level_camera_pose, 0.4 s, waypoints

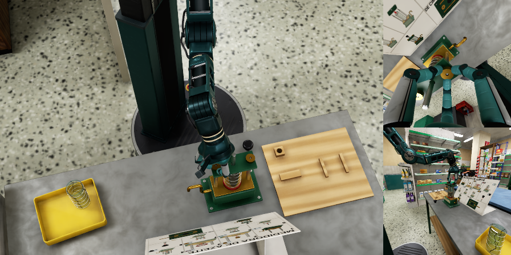R 17 1444 665, 0 100 1, -51 -1 86, 22, tips 0 -19 151, 16 9 151, -17 10 151. Base. Camera 1668, -3 88 48, 100 4 0
R504861416500600501449499586022t500500500i500500500m500500500 B500500500

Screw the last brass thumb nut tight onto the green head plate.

R504861416499600501457499590023t500499500i501500500m499500500
